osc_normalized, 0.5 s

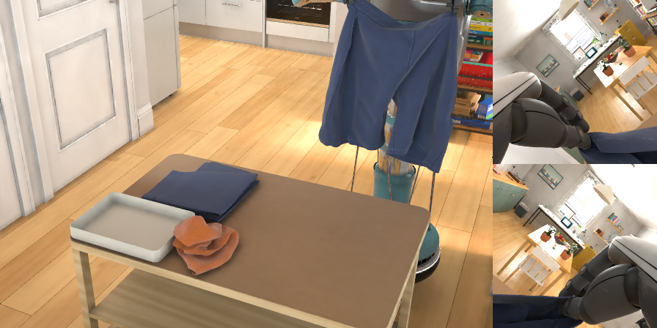R 561 -90 1388, 42 0 -91, 91 0 42, 0, tips 14 40 125, 21 51 126, 4 51 125. L 557 197 1390, 43 0 -90, -90 -1 -43, 0, tips 15 -44 125, 22 -58 126, 4 -54 126. Base. Camera 2350 404 1829, -80 -37 -47, -42 91 0

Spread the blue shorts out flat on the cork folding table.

[0.000, 0.000, 0.000, 0.000, 0.000, 0.000, 1.00, 0.000, 0.000, 0.000, 0.000, 0.000, 0.000, 0.000, 0.000, 0.000, 0.000, 0.000, 0.000, 0.000, 0.000, 0.000, 1.00, 0.000, 0.000, 0.000, 0.000, 0.000, 0.000, 0.000, 0.000, 0.000, -0.379, 0.053, 0.000]
